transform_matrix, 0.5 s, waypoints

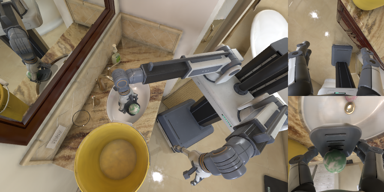R 639 -212 996, -8 20 -98, -88 -48 -3, 76, tips 0 -47 145, 12 44 146, -12 47 147. L 548 173 1109, 13 0 -99, 0 -100 0, 126, tips 0 75 145, 12 -74 147, -12 -74 147. Camera 746 45 1736, -26 -34 -90, -89 45 9
right matrix: 0.473 -0.878 -0.075 0.639 -0.855 -0.478 0.198 -0.212 -0.210 -0.030 -0.977 0.996; gripper: 0.076; thumb: 0.000 -0.047 0.145; index: 0.012 0.044 0.146; middle: -0.012 0.047 0.147
left matrix: 0.992 0.001 0.129 0.548 0.002 -1.000 -0.003 0.173 0.129 0.003 -0.992 1.109; gripper: 0.126; thumb: 0.000 0.075 0.145; index: 0.012 -0.074 0.147; middle: -0.012 -0.074 0.147

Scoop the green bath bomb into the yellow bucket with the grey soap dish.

right matrix: 0.513 -0.858 -0.018 0.660 -0.827 -0.500 0.256 -0.180 -0.229 -0.117 -0.966 1.122; gripper: 0.061; thumb: 0.000 -0.021 0.143; index: 0.012 0.020 0.143; middle: -0.012 0.023 0.144
left matrix: 0.992 0.001 0.129 0.548 0.002 -1.000 -0.004 0.173 0.129 0.004 -0.992 1.109
